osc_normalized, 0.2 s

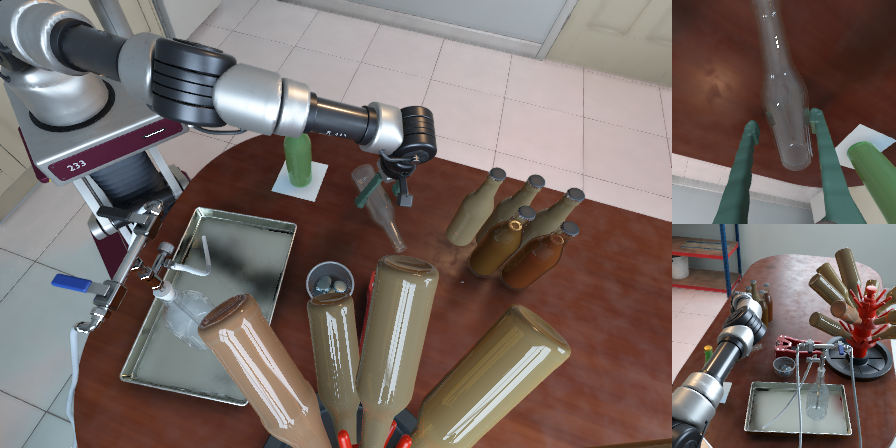R 522 467 36, -23 6 -97, -23 -97 -1, 78. Camera 856 88 732, -40 31 -86, 57 82 3

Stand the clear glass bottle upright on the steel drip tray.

[0.018, 0.000, 0.002, 0.026, 0.083, 0.006, -0.62]
